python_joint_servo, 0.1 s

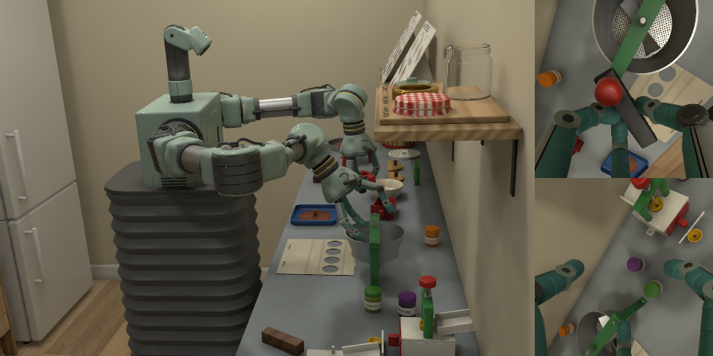R joints 101 58 -99 130 -153 97 48, 520 -280 256, 60 -9 -79, -80 0 -60, 95, tips 0 -55 146, 48 28 147, -48 27 147. L joints 90 16 -79 95 -140 124 -89, 511 23 250, 12 1 -99, -55 -83 -7, 12, tips 0 22 146, 6 -9 141, -5 -9 140. Torso joints 453. Base. Camera 474 -1636 800, -13 94 -30, 99 12 -6
right.servo_j([1.756, 1.014, -1.736, 2.269, -2.666, 1.685, 0.846])
right.gripper.move(0.095)
right.move_thumb(0.000, -0.055, 0.146)
right.move_index(0.048, 0.028, 0.147)
right.move_middle(-0.048, 0.027, 0.147)
left.servo_j([1.568, 0.273, -1.376, 1.666, -2.438, 2.171, -1.551])
left.gripper.move(0.012)
left.move_thumb(0.000, 0.022, 0.146)
left.move_index(0.006, -0.009, 0.141)
left.move_middle(-0.005, -0.009, 0.140)
torso.move(0.453)
base.move(0.000, 0.000, 0.000)

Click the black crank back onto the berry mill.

right.servo_j([1.755, 1.034, -1.739, 2.280, -2.685, 1.680, 0.842])
right.move_thumb(0.000, -0.056, 0.146)
right.move_index(0.049, 0.028, 0.146)
right.move_middle(-0.048, 0.028, 0.147)
left.servo_j([1.558, 0.088, -1.368, 1.343, -2.369, 2.120, -1.635])
left.gripper.move(0.018)
left.move_thumb(0.000, -0.012, 0.126)
left.move_index(-0.017, 0.010, 0.118)
left.move_middle(0.016, 0.011, 0.118)
